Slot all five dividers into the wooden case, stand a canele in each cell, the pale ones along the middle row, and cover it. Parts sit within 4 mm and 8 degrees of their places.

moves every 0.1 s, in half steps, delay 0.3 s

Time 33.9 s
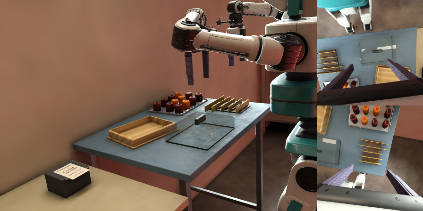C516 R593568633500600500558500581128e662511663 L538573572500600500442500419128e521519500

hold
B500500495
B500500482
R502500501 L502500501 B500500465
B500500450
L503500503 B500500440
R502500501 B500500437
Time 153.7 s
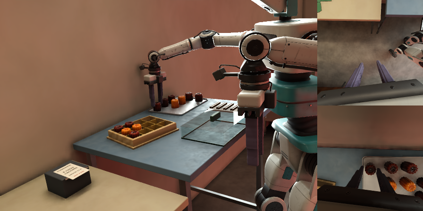C516 R487619659496600504569499572049e563537657 L550590417500600500547500588050e623538405

hold
R500500500500500500493
hold
hold
hold
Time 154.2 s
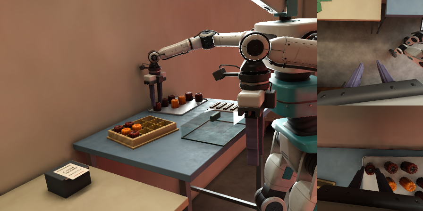C516 R487619659496600504569499572040e563537657 L550590417500600500547500588050e623538405

hold
hold
R500488500
R500474500
R498450499
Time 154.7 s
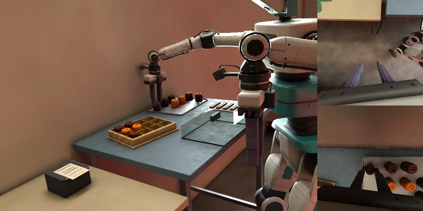C516 R487619659496600504569499572036e563537657 L550590417500600500547500588050e623538405

R499432492500498500500
R495438462500492500500
R492458431500486500500
R489480410498482499500
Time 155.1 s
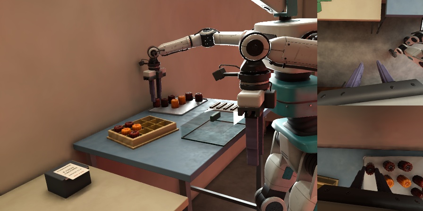C516 R486611659496600504569500572036e564535658 L550590417500600500547500588050e623538405

R488494402498480499500
R487500399500480500500e471490466
R487502399500480500500e474488463
R489500400500480500500
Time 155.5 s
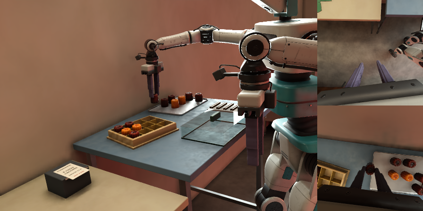C516 R485603643496600504560500580036e562530655 L550590417500600500547500588050e623538405

R489500400498480499500
R487500399498480499500
R486500400499480502500
R488500402499480502500
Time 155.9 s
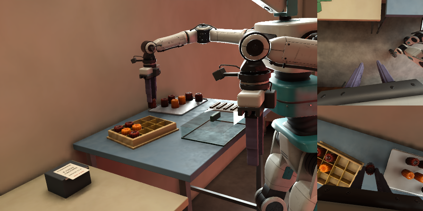C516 R482603620495600503547499588036e556528647 L550590417500600500547500588050e623538405

R488498402499480502500
R487498399500480500500
R487500399500480500500
R487500399499480502500
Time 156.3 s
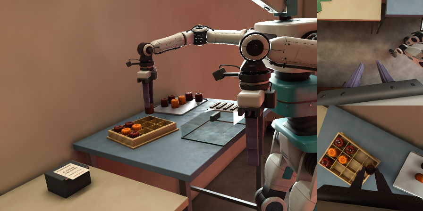C516 R479603598495600502533500594036e549529635 L550590417500600500547500588050e623538405

R488498402499480502500
R489500410499482502500
R490500421499484502500
R492502447500490500500
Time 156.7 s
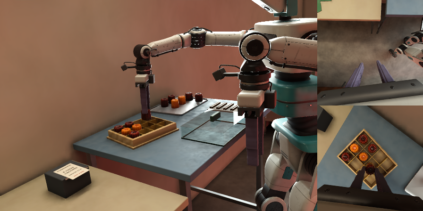C516 R476603575495600501518500598036e543530618 L550590417500600500547500588050e623538405

R496504471500494500500
R497504487
hold
hold
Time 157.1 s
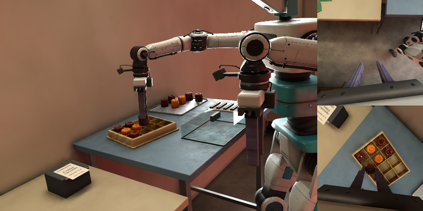C516 R475603561495600500508500600036e542533601 L550590417500600500547500588050e623538405

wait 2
R500506500
R500518500502500501500
R500534503
R499546502
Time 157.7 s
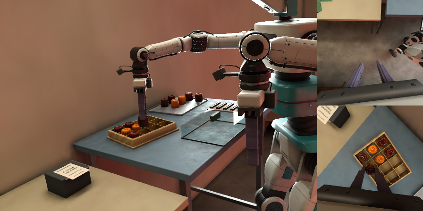C516 R474604560495600500507500600036e542533600 L550590417500600500547500588050e623538405

R500546500
R500538500
R500526500
R500516500
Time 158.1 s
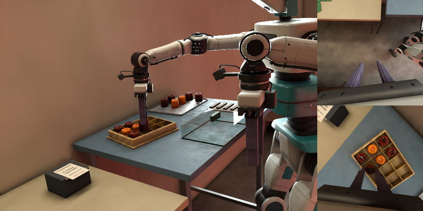C516 R474611560494600501507500600036e542537600 L550590417500600500547500588050e623538405

R500508500
hold
hold
hold
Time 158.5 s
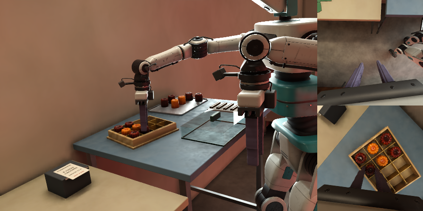C516 R474617560494600501507500600036e541540599 L550590417500600500547500588050e623538405

R500500500500500500513
hold
hold
hold
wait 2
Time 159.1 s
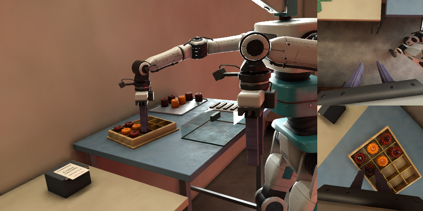C516 R474618560494600501507500600042e542540599 L550590417500600500547500588050e623538405

R501494498
R501482498
R503470513500502500500
R506464536500506500500
R510470563500508500500e506468575
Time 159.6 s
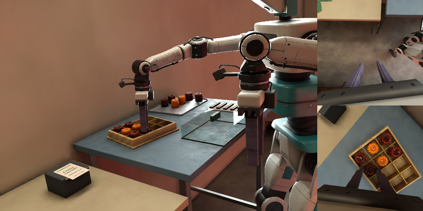C516 R474617560494600501507500600049e541540599 L550590417500600500547500588050e623538405

R518486585500510500500e509470590
R521496597500512500500
R521500600498514499500
R521500600498514499500
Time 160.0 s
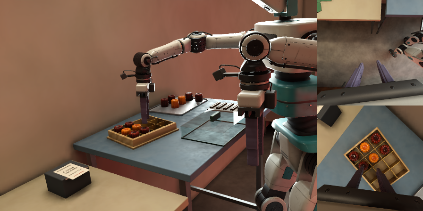C516 R476610570493600501511500599049e542535609 L550590417500600500547500588050e623538405

R521500600501512498500
R521500600501512498500
R519500599500514500500
R518500601500514500500
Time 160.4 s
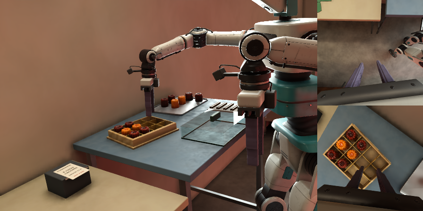C516 R480610589493600501520500598049e547531630 L550590417500600500547500588050e623538405

R520500602501512498500
R521502600501512498500
R519502599500514500500e539498547
R521500600502514501500e543494546
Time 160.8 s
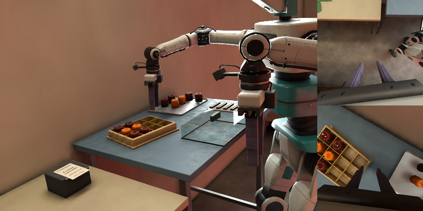C516 R485610612493600502530500595049e555531646 L550590417500600500547500588050e623538405

R521498600502512501500
R519500599501512498500
R519500599501514498500
R519500599500514500500
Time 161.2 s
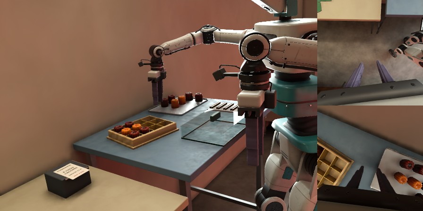C516 R490610637493600503541500591049e564531658 L550590417500600500547500588050e623538405

R521500600502512501500
R520502595502512501500
R517504586500512500500
R513510563500508500500
